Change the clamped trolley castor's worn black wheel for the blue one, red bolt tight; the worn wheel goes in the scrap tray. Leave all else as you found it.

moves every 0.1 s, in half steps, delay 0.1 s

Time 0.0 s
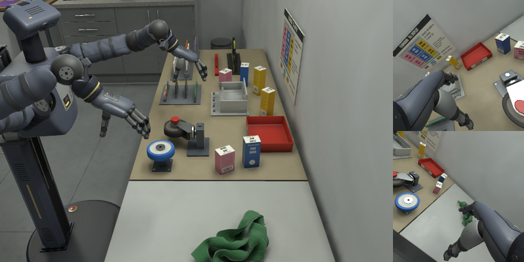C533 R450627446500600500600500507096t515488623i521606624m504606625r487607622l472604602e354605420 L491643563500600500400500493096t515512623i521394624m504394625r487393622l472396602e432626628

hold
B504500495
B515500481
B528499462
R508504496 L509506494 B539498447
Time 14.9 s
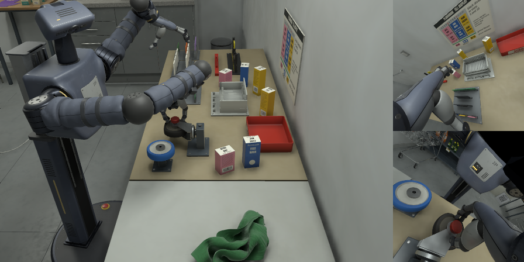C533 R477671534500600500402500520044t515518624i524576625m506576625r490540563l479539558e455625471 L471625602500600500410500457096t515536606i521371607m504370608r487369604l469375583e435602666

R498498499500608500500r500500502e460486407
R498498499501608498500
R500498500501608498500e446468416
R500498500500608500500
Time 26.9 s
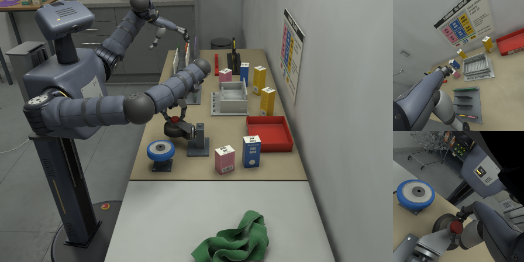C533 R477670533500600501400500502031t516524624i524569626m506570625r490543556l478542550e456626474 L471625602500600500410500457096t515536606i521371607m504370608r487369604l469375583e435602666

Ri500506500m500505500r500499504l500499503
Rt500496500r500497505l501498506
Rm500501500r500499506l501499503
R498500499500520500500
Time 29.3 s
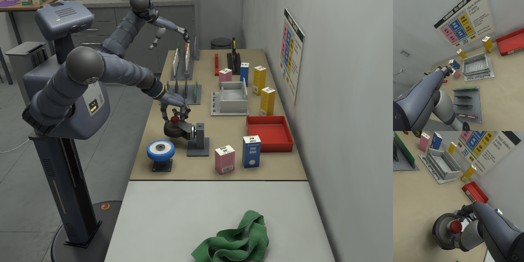C533 R477671533499600500596501528044t515517624i524576626m506576625r490540566l479539560e430583459 L471624601500600500410500457096t515536606i521371607m504370608r487369604l469375583e435602666

R500500503498608499500
R499502502499608502500
R499500502499606502500e528514585
R500500500500598500500e547548551
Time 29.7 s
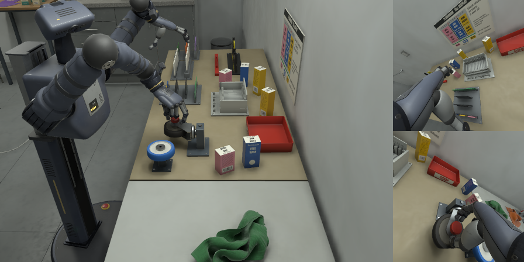C533 R477670533500600500587500450044t515517624i524576626m506576625r490540566l479539560e436581478 L471624602500600500410500457096t515536606i521371607m504370608r487369604l469375583e435602666

R500502500500586500500t500502500i500497500m500498500e558574519
R498502499500558503500t500510500i500489500m500490500e545564504
R498502499500526503500t500512500i500487500m500488500e524538498
Rt500512500i500493500m500489500
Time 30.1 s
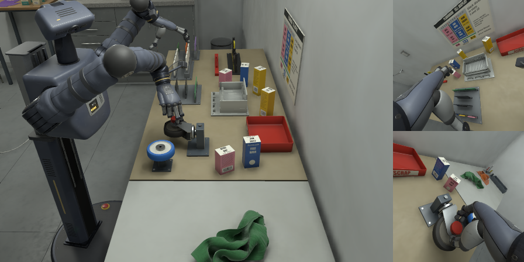C533 R477670533500600500542500409038t515520624i524573626m506573625r490540566l479539560e446593485 L471625602500600500410500457096t515536606i521371607m504370608r487369604l469375583e435602666

R498500499500502500500t500498500i500497500m500495500
Rt501506498i499495498m500497498
R500502500500498500500t501515496i498490497m500494497r500500497l500500498
R499500502500474500500t502524493i498488496m499491496e503510480
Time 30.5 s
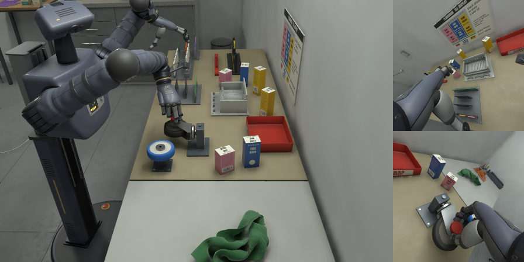C533 R477671533500600500538500408028t515523625i524566626m506566626r490540566l479539560e447595485 L471624602500600500410500457096t515536606i521371607m504370608r487369604l469375583e435602666

R499498502500440500500r500500497l501500497
R498500499500414500500r500500497l501501497
R500498497500402500500t501521494r500500497
R500498497500396500500m500491496r500500497l500500498e476504409
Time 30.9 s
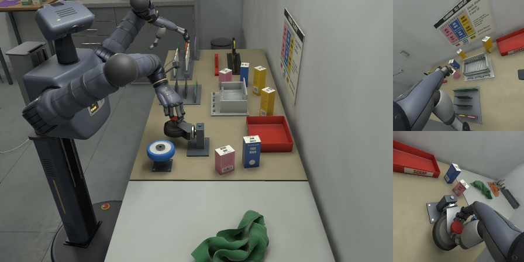C533 R477671533500600500571500430026t515525624i524566626m506566625r490540563l479539556e446596476 L471624602500600500409500457096t515536606i521371607m504370608r487369604l469375583e435602666

R498500499501394498500r500500497l500500498
R498498499503394500500e467528395
R498498499502394501500r500501497l500501498
R500500497500400500500
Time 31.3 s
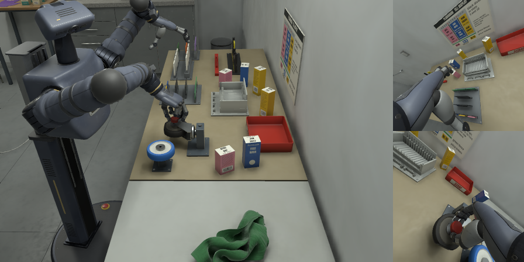C533 R477671533500600500600500503026t516526624i524566626m506566625r491540559l479540554e441600455 L471624602500600500409500457096t515536606i521371607m504370608r487369604l469375583e435602666

R500498497500410500500e473536437
R500498497502418501500t500520494r499501499l500501499
R501498498503424500500
R501498498503426500500e500538480
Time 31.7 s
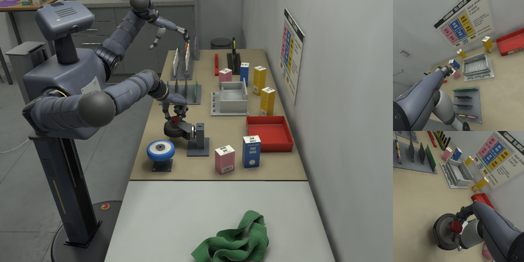C533 R477671533500600499569501572025t516526624i524566626m506566625r490541557l478541552e435611439 L471625602500600500410500457096t515536606i521371607m504370608r487369604l469375583e435602666

R501498498502426501500r500501499l500501499
R501498498502422501500
R501498498502420501500e527556513
R501498498499412502500
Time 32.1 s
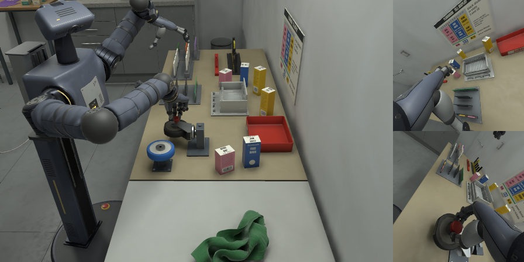C533 R477671533501600500526500597025t516526624i524566626m506567625r490542556l478542551e438619438 L471624602500600500410500457096t515536606i521371607m504370608r487369604l469375583e435602666

R501498498499402502500
R501498498500396503500e549534568
R500498500500394503500
R500498500500392500500
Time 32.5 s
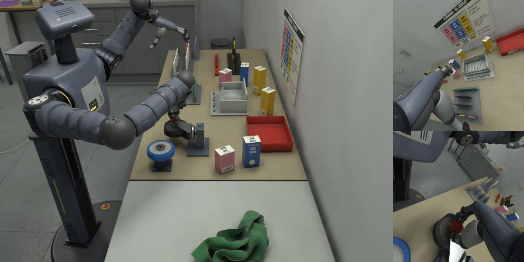C533 R477670533501600500455501589025t516526624i524567626m506567625r490542556l478542551e447629449 L471625602500600500410500457096t515536606i521371607m504370608r487369604l469375583e435602666

R500498500500392500500t499518495r500501500e542502597
R500498500499398502500t499509498i499494499m500495499
R500498500499410502500t501500500i500501500m500501500r500499500e519468577
R500498500499438502500t500498500i500502500m500502500r500499500e510458556
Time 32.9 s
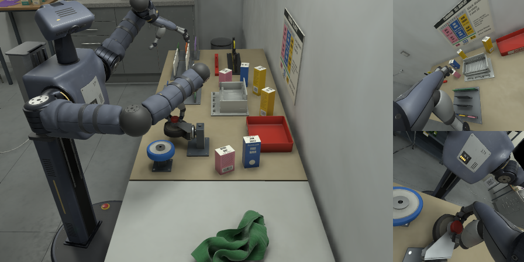C533 R477670533501600501402500522026t515526624i525567626m506567625r490543556l478542551e456628471 L471624602500600500410500457096t515536606i521371607m504370608r487369604l469375583e435602666

R500498500497472500500t500497500i500503500m500503500
Rt499496500i500503500m500503500
Rt500493500i500508500m500507500r500499502l500499502
R498500499t500495500r500499503
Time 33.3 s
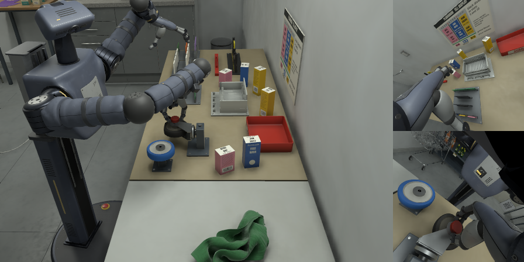C533 R477670533500600501400500502032t516523624i525570626m505570625r490542556l478542551e456625475 L471624602500600500410500457096t515536606i521371607m504370608r487369604l469375583e435602666

Ri499504500m501504500r500499507l501498506
Rr500499506l500499503
R500500500500514500500l501497504
R501500498500546500500r500500503l501499503
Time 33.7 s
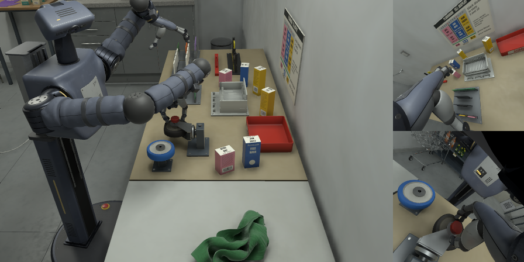C533 R477670533500600500400500502043t515518624i524576626m506576625r490540562l478540556e456625475 L471624602500600500410500457096t515536606i521371607m504370608r487369604l469375583e435602666

R500500497500576500500e485496441
R498500499500594500500r500500502
R498498499500604500500l500500501e465492411
R498498499502608501500e456484409
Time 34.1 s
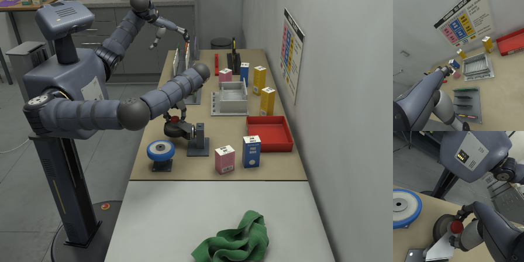C533 R477671533501600499414501551043t515518624i524576626m506576625r490540565l479539559e453625463 L471625602500600500410500457096t515536606i521371607m504370608r487369604l469375583e435602666

R500498500503608500500l500500501
R500500500501606498500e444460425
R498498499501602498500
R497498500501594498500e450428467
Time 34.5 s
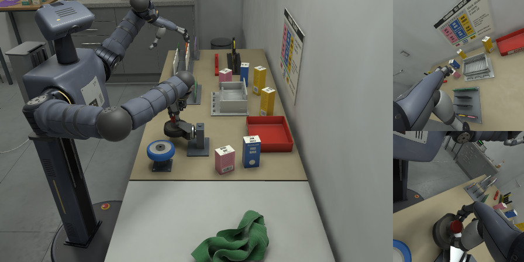C533 R477671533500600499478501598043t515518624i524576626m506576625r490540566l479539560e443619445 L471624602500600500410500457096t515536606i521371607m504370608r487369604l469375583e435602666

R499498502503586500500
R499498502502574501500e462402516
R499500502500564500500e464390543
R500500500500562500500
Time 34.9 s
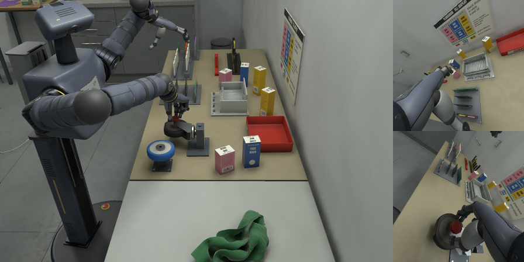C533 R477670533500600500542500591043t515518624i524576626m506576625r490540566l479539560e433601442 L471624602500600500410500457096t515536606i521371607m504370608r487369604l469375583e435602666

R499500502500560500500
R499498502500558500500
R500500500500558500500e490464546
R500500500500560500500e515504514
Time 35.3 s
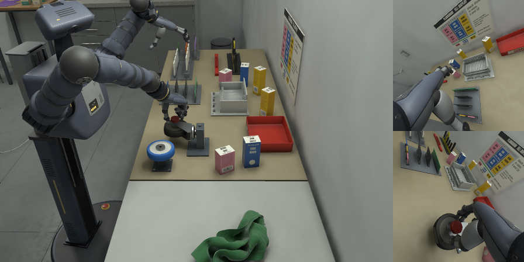C533 R477670533500600499581500559043t515518624i524576626m506576625r490540566l479539560e426579459 L471624602500600500410500457096t515536606i521371607m504370608r487369604l469375583e435602666

R503500500502570501500e523508523
R503500500502588501500e528502549
R499500502500602500500e542514560
R499498504498606499500
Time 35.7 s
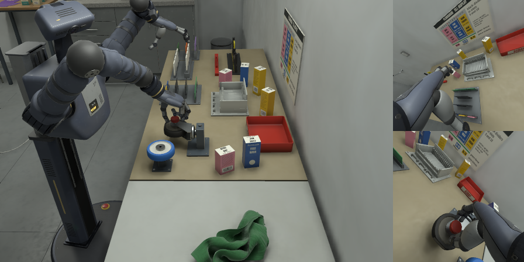C533 R477670533499600500599500513043t515518624i524576626m506576625r490540566l479539560e430581464 L471624601500600500409500457096t515536606i521371607m504370608r487369604l469375583e435602666

R499500502499606502500
R500502500499608502500
R500502500500602500500e545542560
R499500502500590500500e561576522
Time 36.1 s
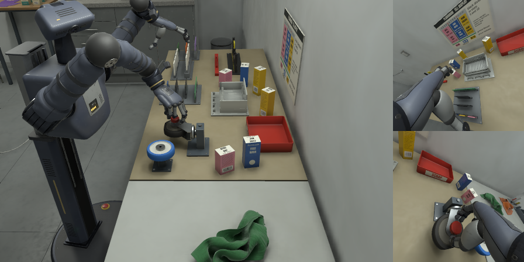C533 R477670533501600500571499430043t515518624i524576626m506576625r490540566l479539560e440585484 L471624602500600500410500457096t515536606i521371607m504370608r487369604l469375583e435602666

R498502499500568503500t500508500i500491500m500492500e552574504
R500502497500536503500t500512500i500487500m500488500e530546500
Rt499512500i500488499m500488500
R497500500500502500500t500498500m500494500
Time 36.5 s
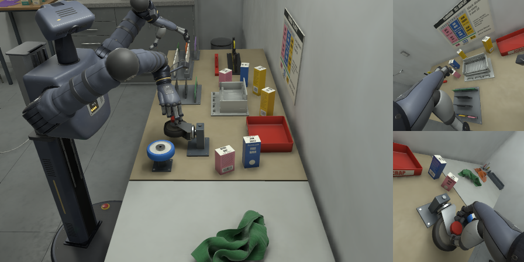C533 R477670533500600500538500407031t515523625i524569626m506569626r490540566l479539560e447595485 L471625602500600500410500457096t515536606i521371607m504370608r487369604l469375583e435602666

Rt500504499m500498499
Rt501513496i499492498m499495497r500501498l500500498
R499500502500484500500t501522494i498489497m499492496r500500497e505512484
R499500502500450500500t502524493i498488496m499491496l501500497
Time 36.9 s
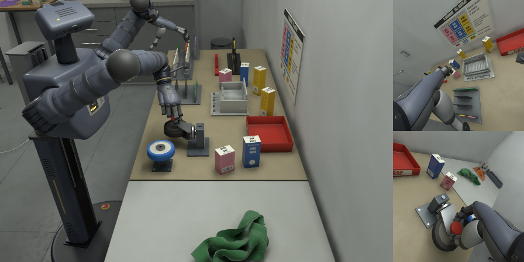C533 R477670533500600500538500408027t515524624i524565626m506566625r490540565l479539559e448597483 L471625602500600500410500457096t515536606i521371607m504370608r487369604l469375583e435602666

R500500500500420500500i498487496m500490496r500500497l501501497
R498498499500404500500r500500497
R498498499502396501500r500500497l500500498
R498498499502394501500r500500497l500500498e472512401
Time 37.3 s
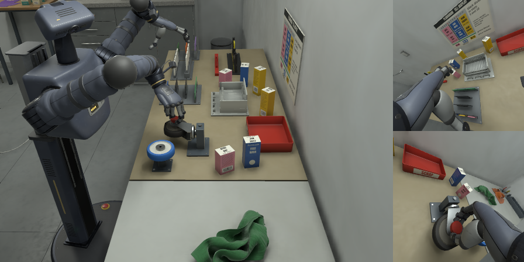C533 R477670533500600500585500447025t516525624i525565626m506566625r490540561l479540555e445598468 L471624602500600500409500457096t515536606i521371607m504370608r487369604l469375583e435602666

R498498499501392498500
R498498499501392498500r500501497l500501498e465534398
R498498499502398501500
R498498499502408501500
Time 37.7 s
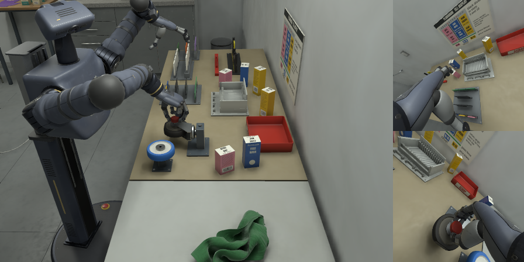C533 R477670533500600499599500517025t516525624i525565626m506566625r491540559l479540553e440602451 L471624602500600500410500457096t515536606i521371607m504370608r487369604l469375583e435602666

R498498499502416501500t500521494r499501499l500501498
R498498499502420501500e487534465
R498498499503424500500
R500498497503426500500r500501499e504538488
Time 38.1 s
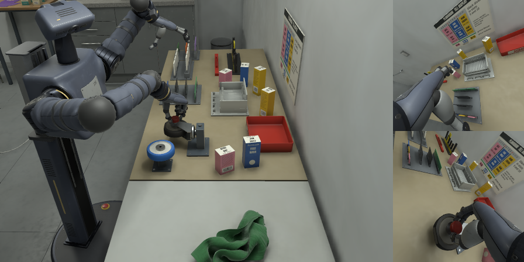C533 R477670533500600499567501574025t516525624i525566626m506566625r490541557l478541551e436610440 L471625602500600500410500457096t515536606i521371607m504370608r487369604l469375583e435602666

R500498497502424501500
R500498497499420502500
R500498497499414502500
R500498497500404503500e545550547
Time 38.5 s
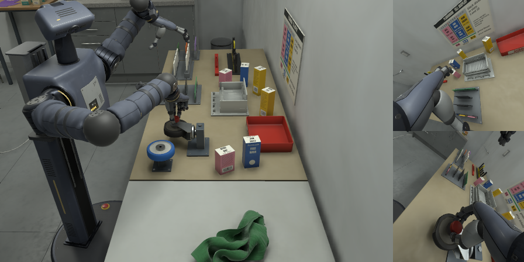C533 R477670533501600499507501600025t516526624i525566626m506566625r490542556l478541551e441624441 L471624602500600500410500457096t515536606i521371607m504370608r487369604l469375583e435602666

R500498497500396503500
R500498497500392503500e549526578
R501498498499392502500
R501498498499392502500e540502593
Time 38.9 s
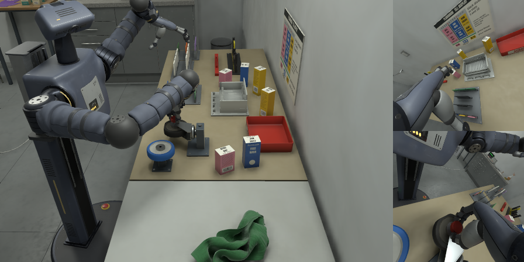C533 R477670533501600500442500581025t515526624i525566626m506567625r490542556l478541551e449630452 L471625602500600500410500457096t515536606i521371607m504370608r487369604l469375583e435602666

R500498497499396502500t501513497i498491498m500493498
R500498500499406502500t500502500i500499500m500499500e519466580
R500498500500426500500t500499500i500501500m500501500e508448559
R498498499500462500500t500498500i500503500m500503500
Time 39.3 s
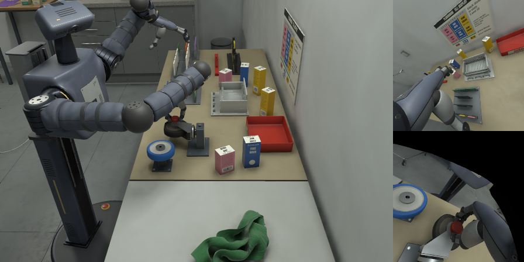C533 R477670533500600500401500510027t515525625i525567626m506567626r490542556l478541551e456625474 L471625602500600500410500457096t515536606i521371607m504370608r487369604l469375583e435602666

Rt500497500i500503500m500504500
R501500498t500495500i500508500m500506500r500499501l500499501
Rt500493500i500508500m500507500r500497503l501498503
Rt500495500r500499506l500498505
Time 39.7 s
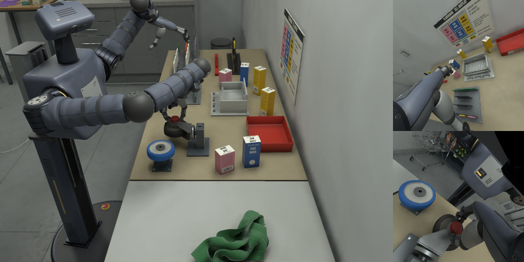C533 R477670533500600500400500501034t515522625i525571626m506571626r490542556l478541551e456624475 L471624602500600500409500457096t515536606i521371607m504370608r487369604l469375583e435602666

Rt500498500i499502500r500499505
hold
R498500499500518500500r500500502l500501503
R500500500498552499500r500500502e489496459
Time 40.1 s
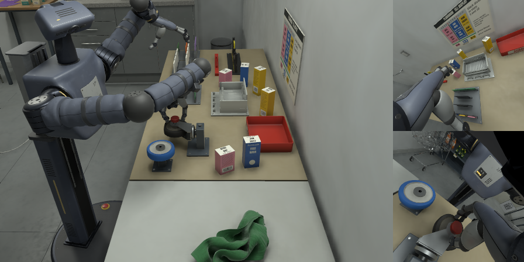C533 R477670533500600500400500502044t515517625i524576626m506576626r490540562l478539556e456625474 L471624602500600500410500457096t515536606i521371607m504370608r487369604l469375583e435602666

R501500498500580500500r500500502l501500502
R500500497500596500500r500500502l501500501e473494419
R498500499500604500500r500500502l501500501
R498498499501606498500l500500501e455478410
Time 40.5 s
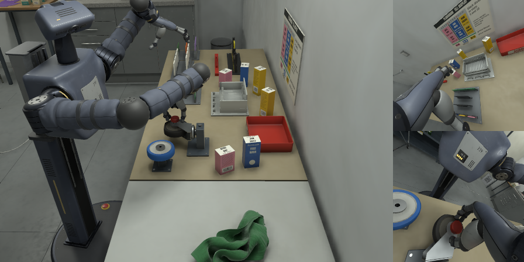C533 R477670533500600499420501560044t515517625i524576626m506576626r490540565l479540558e451623458 L471625602500600500410500457096t515536606i521371607m504370608r487369604l469375583e435602666

R500498500501608498500
R500500500503608500500l500499501e445456430
R500500500503602500500
R500498500501592498500
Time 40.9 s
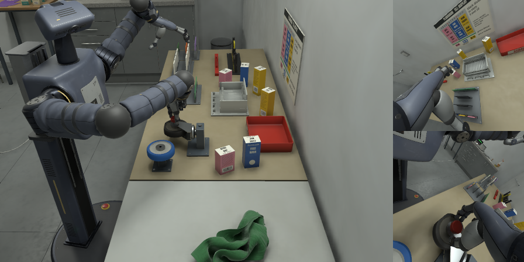C533 R477670533500600499479501598044t515517625i524576626m506576626r490540566l478539559e442617445 L471624602500600500410500457096t515536606i521371607m504370608r487369604l469375583e435602666

R499498502501584498500e454408498
R499498502502576501500
R499498502502568501500e461390548
R499500502500562500500e456374584
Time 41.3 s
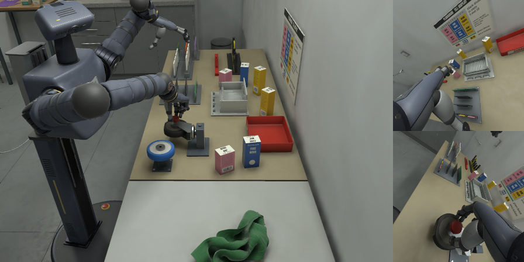C533 R477670533500600500543500590044t515517625i524576626m506576626r490540566l479539560e432598444 L471624602500600500410500457096t515536606i521371607m504370608r487369604l469375583e435602666

R500500500500560500500
R500498500500556500500e453400618
R498498499500554500500e467440586
R500500500500552500500e492480540
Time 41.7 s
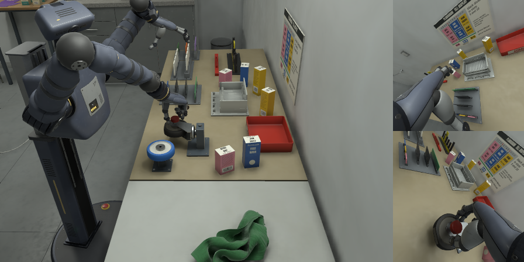C533 R477670533500600500578500563044t515517625i524576626m506576626r490540566l479539560e422573465 L471624602500600500410500457096t515536606i521371607m504370608r487369604l469375583e435602666

R501500498500564500500e518510509
R501500498500588500500e540528503
R502500501500602500500e558542516
R500500503500606500500e567550531
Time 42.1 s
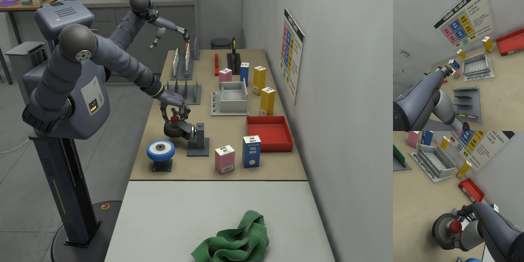C533 R477670533500600500600500506044t515517625i524576626m506576626r490540566l479539560e428576472 L471624601500600500409500457096t515536606i521371607m504370608r487369604l469375583e435602666

R500500503500606500500e555536557
R499502502502606501500e540526573
R496502502502600501500e549546555
R497500500499588502500e561572526
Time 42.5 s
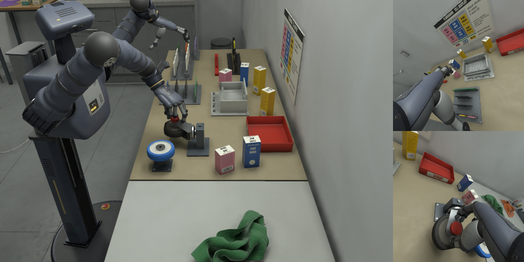C533 R477670533501600501580500440044t515517625i524576626m506576626r490540566l479539560e436582481 L471624602500600500410500457096t515536606i521371607m504370608r487369604l469375583e435602666

R501502498499564502500t500509500i500489500m500491500e551568509
R501502498499532502500t500513500i500486500m500487500e528544499
Rt500512500i500492499m500487500
R497500500500502500500t500499500i500494499m500494500
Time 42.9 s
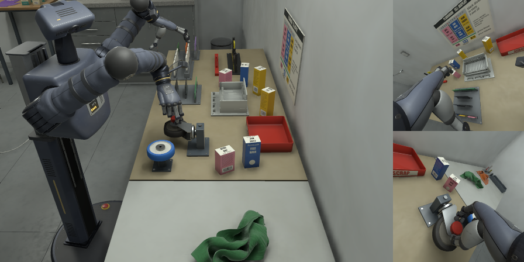C533 R477670533500600500543500410031t515523625i524568626m506569626r490540566l479539560e446594484 L471625602500600500410500457096t515536606i521371607m504370608r487369604l469375583e435602666

Rt500506498i499494498m500498498
Rt501514496i498489497m500494496r500501498l500501498
R497500500502480501500t502523493i498487496m500491495r500500497l501500497e505510481
R497500500502448501500t502524493i498487496m500490496
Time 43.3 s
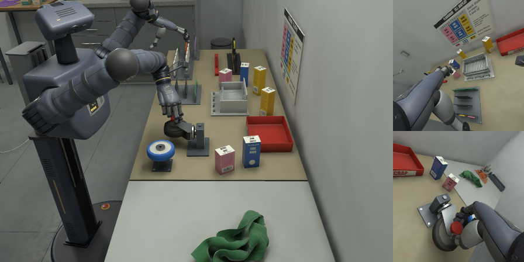C533 R477670533500600500542500409027t515524625i524565626m506566625r490540565l479539560e447595484 L471624602500600500410500457096t515536606i521371607m504370608r487369604l469375583e435602666

R498500499500420500500r500500497l501501497
R498498499500404500500r500500497l501500497
R498498499500398500500e478506410
R498498499500396500500r500500497l500500498
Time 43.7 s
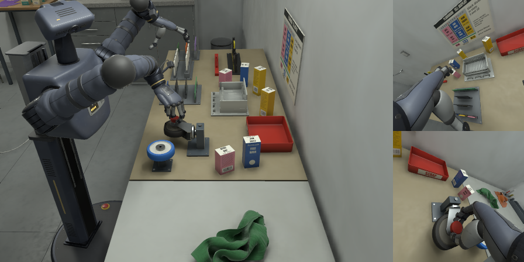C533 R477670533500600500588500452026t516525624i525565626m506566625r490540561l479540555e444596467 L471624602500600500410500457096t515536606i521371607m504370608r487369604l469375583e435602666

R498498499500396500500e469526399
R498498499502394501500r500501497l500500498
R498500499502400501500e467540412
R498498499503410500500l500501498
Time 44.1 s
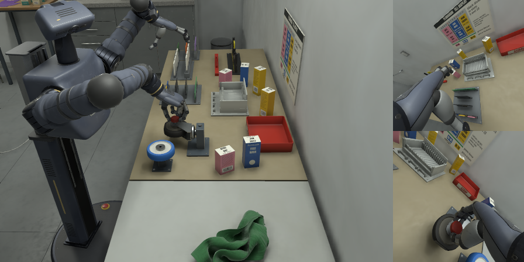C533 R477670533499600499598501520026t516525624i525565626m506566625r491540559l479540553e439602451 L471625602500600500410500457096t515536606i521371607m504370608r487369604l469375583e435602666

R498498499503418500500
R500498497502422501500t501521494r499501499
R500498497500424500500
R500498497501424498500
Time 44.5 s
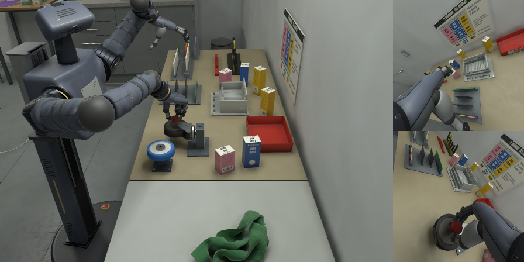C533 R477670533500600499566501575025t516525624i525565626m506566625r490541557l479541552e436610440 L471624602500600500410500457096t515536606i521371607m504370608r487369604l469375583e435602666

R500498497502422501500r500502499l500501499
R500498497500418503500
R501500498500410503500
R501498498500402500500
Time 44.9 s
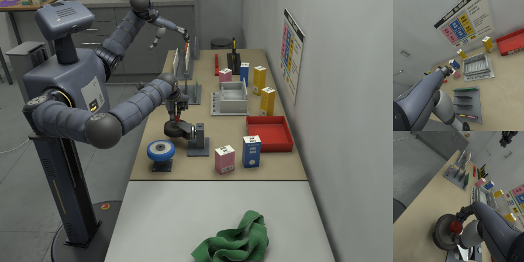C533 R477670533500600499512501599025t516525624i525565626m506566625r490543556l478541551e440623439 L471624602500600500410500457096t515536606i521371607m504370608r487369604l469375583e435602666

R500498497500396500500e547532566
R501498498499394502500
R501498498499394502500e545506590
R501498498499396502500
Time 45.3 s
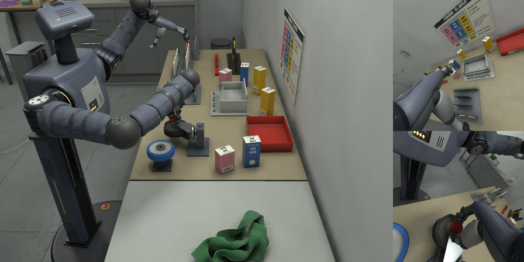C533 R477670533501600500439501579025t516525624i525565626m506566625r490543556l478542551e450632453 L471624602500600500410500457096t515536606i521371607m504370608r487369604l469375583e435602666

R501498498499402502500e530488589
R501498498499410502500e519458577
R500496500500438500500e508450552
R500492500500474500500e500462523
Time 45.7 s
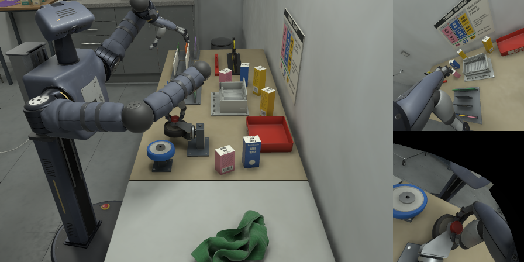C533 R477670533500600501401500517025t515525624i525565626m506566625r490543556l478542551e456628471 L471624602500600500409500457096t515536606i521371607m504370608r487369604l469375583e435602666

Re500480510
R501496498
hold
hold
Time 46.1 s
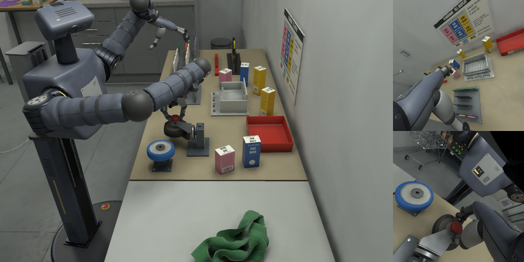C533 R477669533500600501400500506025t515525624i525565626m506566625r490543556l478542551e456623474 L471625602500600500410500457096t515536606i521371607m504370608r487369604l469375583e435602666

hold
R498496499
R500492500
R500482500
